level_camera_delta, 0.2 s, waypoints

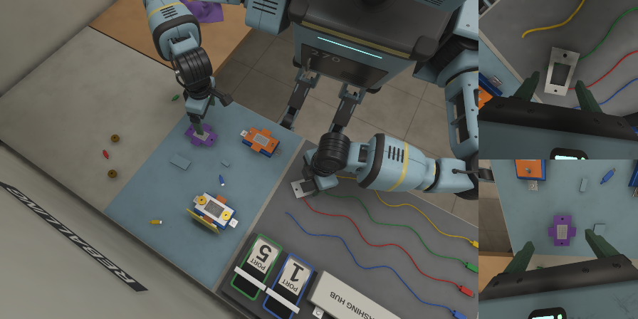R -106 684 451, 2 100 -1, -27 0 -96, 100. L 216 768 271, 0 100 0, 28 0 -96, 70. Base. Camera 811, -1 91 41, 100 1 0

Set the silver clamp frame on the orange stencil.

R449492507499491501500 L501502500500500500500 B500500500
